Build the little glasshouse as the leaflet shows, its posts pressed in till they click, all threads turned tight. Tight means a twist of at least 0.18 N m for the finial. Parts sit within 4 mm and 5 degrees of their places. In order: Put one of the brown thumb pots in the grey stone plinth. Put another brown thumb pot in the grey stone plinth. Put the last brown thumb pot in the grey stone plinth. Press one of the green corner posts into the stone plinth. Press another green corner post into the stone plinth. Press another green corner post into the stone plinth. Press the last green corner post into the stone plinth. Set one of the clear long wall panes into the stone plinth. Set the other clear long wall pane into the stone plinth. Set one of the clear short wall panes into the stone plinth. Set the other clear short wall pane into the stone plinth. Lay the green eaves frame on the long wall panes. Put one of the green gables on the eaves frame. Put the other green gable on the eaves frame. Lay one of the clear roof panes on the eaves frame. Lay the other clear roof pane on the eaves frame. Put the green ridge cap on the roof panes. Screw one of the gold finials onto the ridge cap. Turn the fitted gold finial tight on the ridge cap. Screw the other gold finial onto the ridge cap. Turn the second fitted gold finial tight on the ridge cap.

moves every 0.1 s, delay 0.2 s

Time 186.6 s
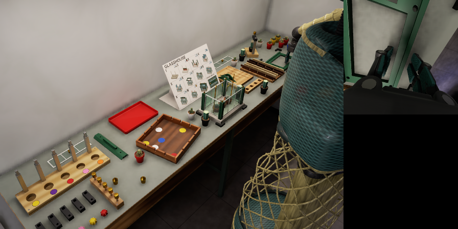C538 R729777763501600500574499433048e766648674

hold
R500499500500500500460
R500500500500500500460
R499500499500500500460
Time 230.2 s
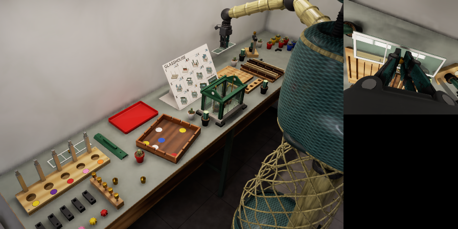C538 R597738768503600498569499572011e682635697

R491460461496500496500e503471494
R490465457495500495500e500475494
R490469454495500495500
R489473451495500495500
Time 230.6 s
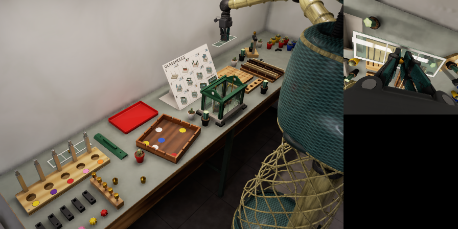C538 R594720752508599493569499573011e685622694

R489476449495500495500
R488480448494500495500e495485494
R488483447494500495500e494488495
R488486446494500495500e491487494
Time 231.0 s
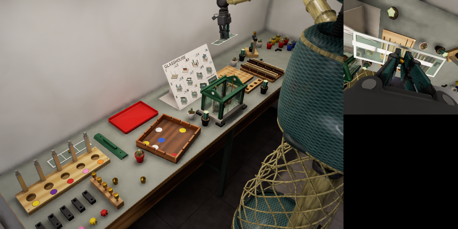C538 R589709731515598487569499573011e684613691

R488487446495500495500e489488494
R488490445494500494500e487490494
R488492445494500494500e485492494
R487493445494501495500e484492493
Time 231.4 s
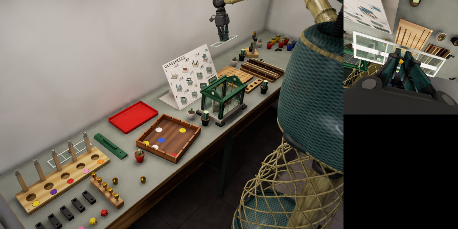C538 R584703708522595480569499573011e680607688

R487495445495501495500e483493493
R488496445495500495500e481495494
R488498444495500495500e481496494
R487499444495500495500
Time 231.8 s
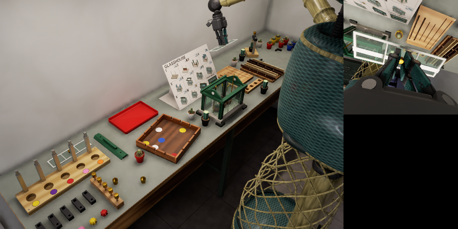C538 R579700685529592473569499572011e673604685

R488501445495500496500
R488503445495501496500e477500493
R488506445495501496500e476504494
R488510447496500496500e473505493
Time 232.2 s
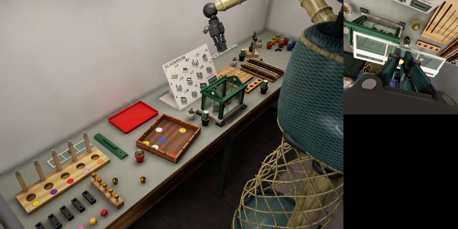C538 R574700661535588468569499573011e663602682

R488516448496500497500e471508492
R489525452496500497500e471513494
R491533459497500497500e471519496
R493536473498501498500
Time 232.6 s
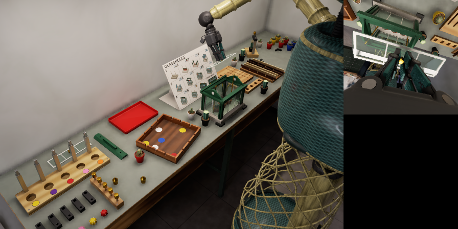C538 R569706638540584463569499572011e651605678

R496537485498501499500
R498530493
R500522497
R500511499e498508502
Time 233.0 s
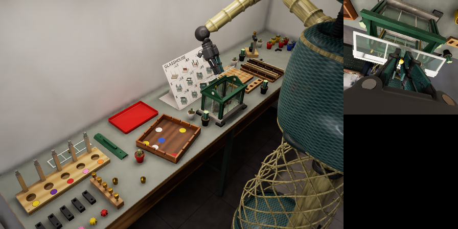C538 R567721628543581460569499572011e642613678

hold
hold
hold
hold
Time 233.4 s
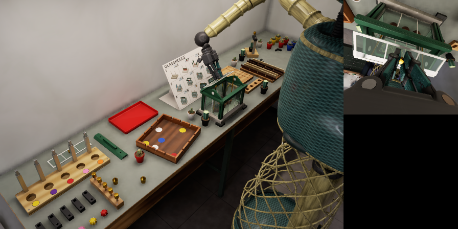C538 R567726628542581460569500572011e641615678

R501506500
R501512501
R501513500
R500511500
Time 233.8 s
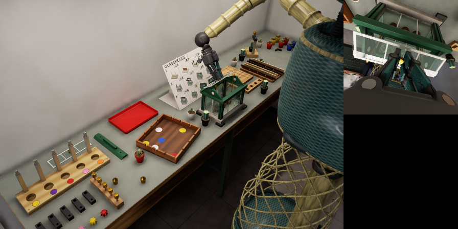C538 R567727628542581460569499572011e641616678

R499509500
R499506501500500501519
R499503501
hold
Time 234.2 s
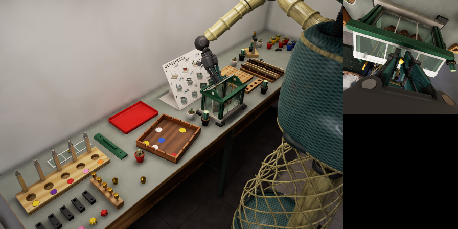C538 R567732628542581460569500572011e639618678

hold
hold
hold
R497492503
R494483507500499500520e503495500
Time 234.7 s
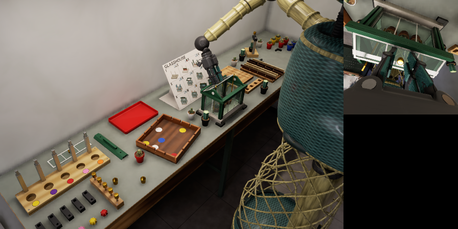C538 R567733628542582460569500572030e639619679

R500473510501495501500e509487500
R510468512502491502500e515478499
R519472514503487503500e518477500
R525480516503484503500e520481502
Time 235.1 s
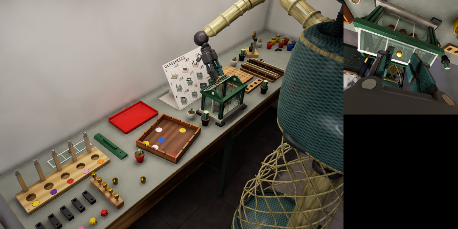C538 R566724632543582463566500576050e641616678

R525488517502483503500e520485503
R524492517502483503500e520487503
R523494516502483504500e521489504
R522495514502483504500e521490504
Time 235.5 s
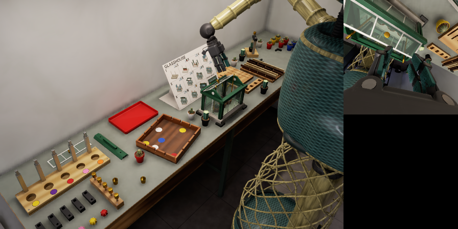C538 R578716640545586478543500590050e653606680

R522496514502483504500e521492504
R521497515502483504500e523493505
R521498515501483504500
R522498515500483505500
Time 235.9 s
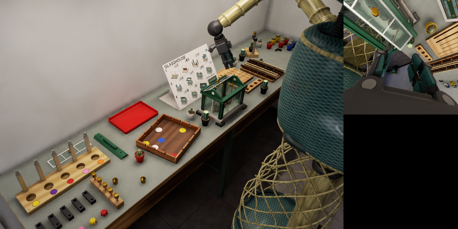C538 R588714646543590492518500598050e663602682

R523498515500482505500
R524499516500483504500e532499507
R524500517500483504500e535502508
R525500517500484504500e539503508
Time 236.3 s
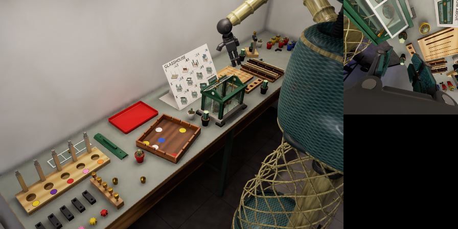C538 R597713652538592502495500600050e672600684

R524500516500486504500
R522499514499489503500
R518499511499492502500
R514500509500494501500
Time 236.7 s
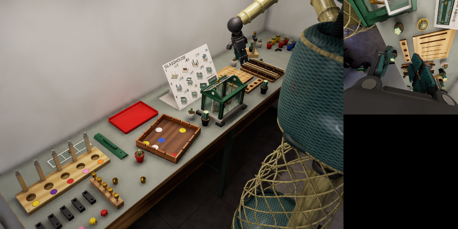C538 R608713661530595509471500596050e692602687

R508500506
R502500501500499500500
hold
hold
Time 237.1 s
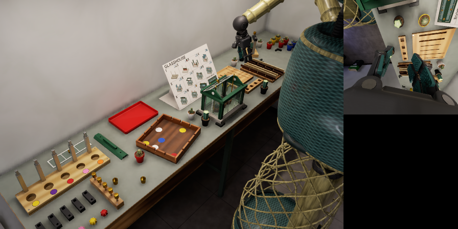C538 R613714663528595510466500594050e698602687

hold
B497500504
B491500511
R500499499 B484500519
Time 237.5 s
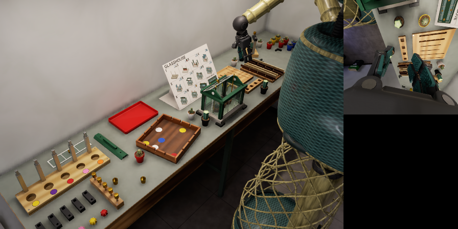C538 R612714663528595510465500594050e698602687

B477499527
R500498497 B471499534
B465499540
B459498547
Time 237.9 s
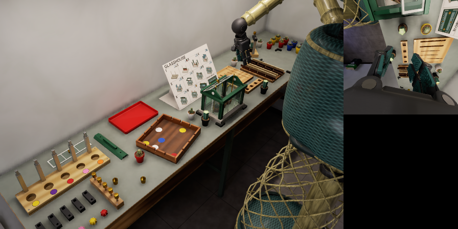C538 R607714651527595513458500591050e691602682

R500499499 B453498554
B448497558
B444497564
B440496569
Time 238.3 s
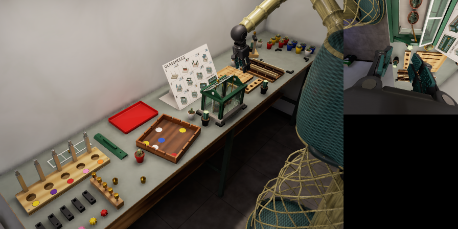C538 R602714625525595517444500583050e679602670

R501500499 B437496573
Re500503501 B434495576
B432495579
B431495579
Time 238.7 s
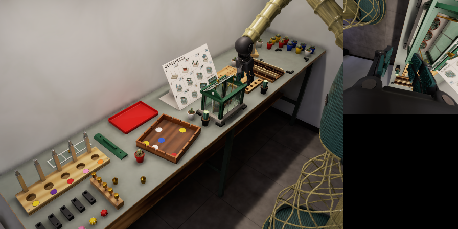C538 R601714589521595522427500568050e666602650

R500499500 B430495580
B429494582
B429494582
B431495578
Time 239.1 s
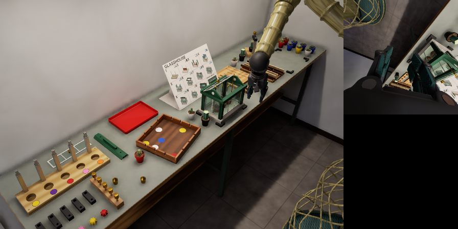C538 R609714549515595527412500547050e657602624

B432495576
B434495575
B438495571
R500500500 B442496567
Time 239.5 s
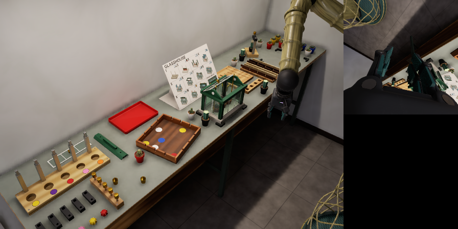C538 R627713515508595529403500525050e655602599

B445496562
B450496557
R500500501 B455497550
B461497543
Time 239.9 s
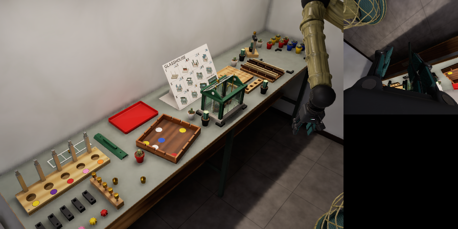C538 R645713492502595530400500507050e657602583

R499501501 B466498537
B472498528
R500500501 B479499521
B486499513
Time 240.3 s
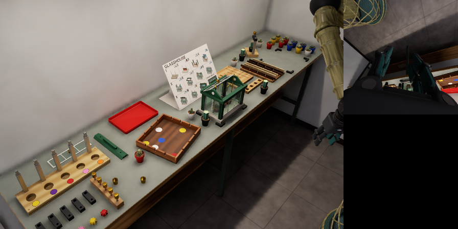C538 R662714476498595530400500492050e662603566

B492499507
R498501500
B503499501
R500500500 B508499501
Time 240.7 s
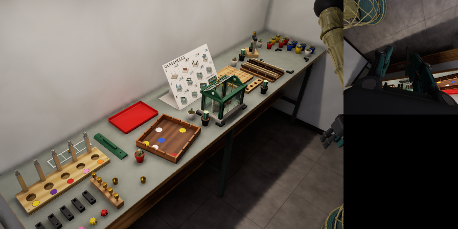C538 R666714475497595530400500490050e664603564

B512499502
B516499502
B520499502
B524499502
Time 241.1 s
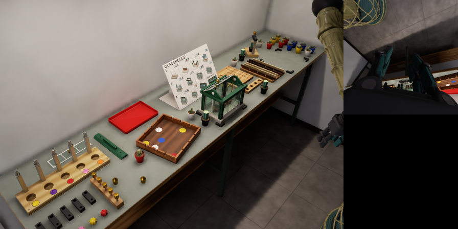C538 R662714475497595530400500492050e661603564

B527499502
B531500503
B535500503
B538500501
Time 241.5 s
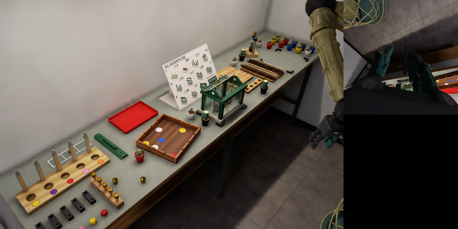C538 R652714474498595530400500493050e655603563

B541500500
B545501500
B548501498
B551501495
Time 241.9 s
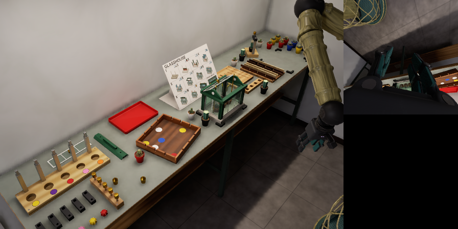C538 R634713468499595530400500495050e637603557

B553501494
B556501492
B559501490
B561501489
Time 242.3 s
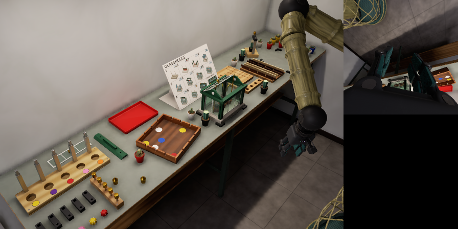C538 R613714461499595530400500498050e618603550

B563501488
B565500486
B565500485
B567500486
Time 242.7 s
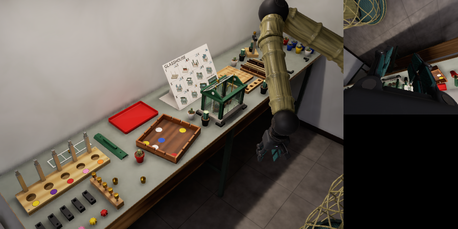C538 R587714455500595530400500501050e595603544

B568500486
B569500485
B570500485
B570500485
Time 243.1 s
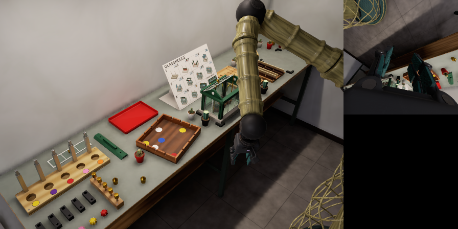C538 R559714450502595530400500505050e571603539

B571499485
B570499484
B570499486
B570499487
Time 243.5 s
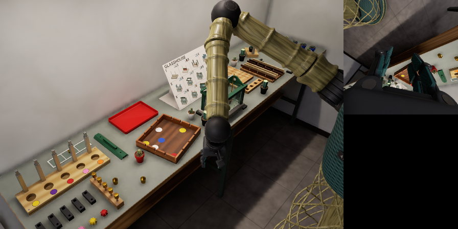C538 R530714447503595530400500510050e546603535

B569499487
B567499487
B566499488
B565500488
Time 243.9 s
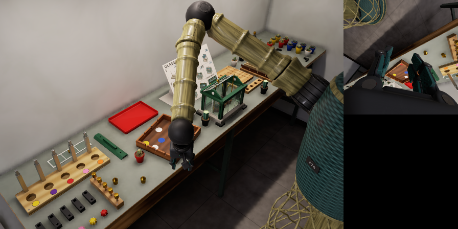C538 R502714445504595530401500514050e521603532

B563500488
B561499487
B559499487
B556500490
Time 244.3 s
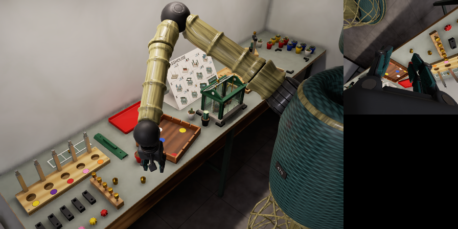C538 R475714444505595530402500517050e498603530

B554500491
B552499489
B548499489
B545500492
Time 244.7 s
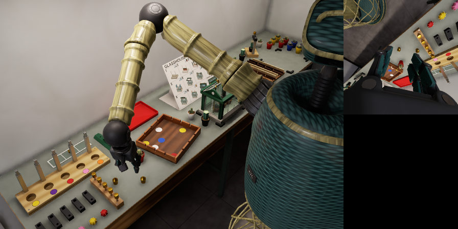C538 R453714444506595530402500521050e478603529

B542500493
B539500492
B536500493
B532500493
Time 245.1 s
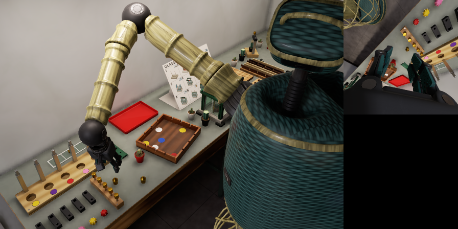C538 R437714444507595529403500523050e466603529

B528500494
B524500495
B520500496
B516500497
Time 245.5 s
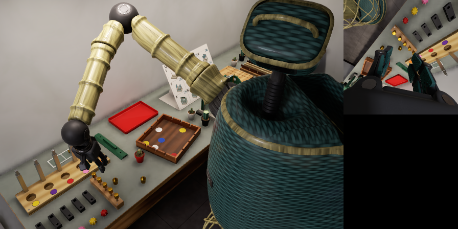C538 R424714444508595529403500524050e454603529

B512500498
B508500499
hold
hold
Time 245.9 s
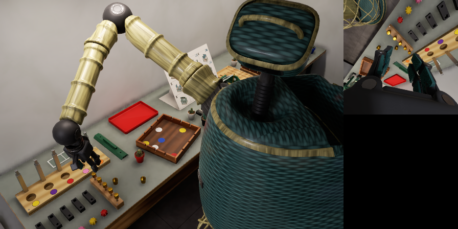C538 R418714445508595529403500525050e447603529

hold
hold
hold
hold
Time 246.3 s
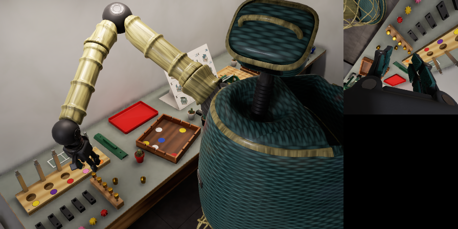C538 R418714445508595529403500525050e447603529

hold
R500498500
R497493505500499500500
R492488513499497500500
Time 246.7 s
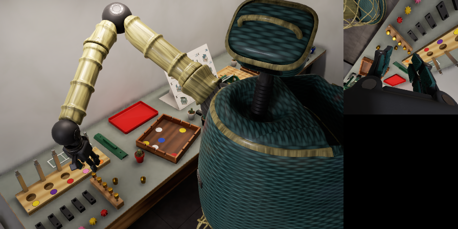C538 R418713445508595529403500525050e447602529

R485489525498494500500
R478492535497491501500e521510533
R474496541497488501500e523516538
R472500544496486501500e524518537
